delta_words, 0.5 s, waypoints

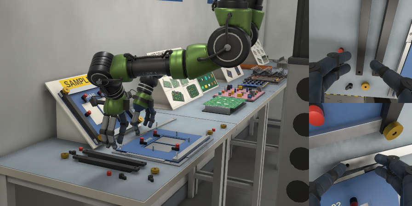R -34 444 1546, 1 96 29, 57 -24 78, 47, tips 0 -33 146, 12 31 147, -12 32 147. L -106 387 1185, 0 100 0, 43 0 90, 31, tips 0 24 145, 12 -23 146, -12 -23 146. Base. Camera 468, 1 22 98, 100 -3 0

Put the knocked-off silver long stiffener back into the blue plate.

R right 3 up 3 away 4 tipaway 1 tipright 1 close 2t500502500i500500500m500500500 L right 0 tipaway 0 open 1t500500500i500500500m500500500 B500500500
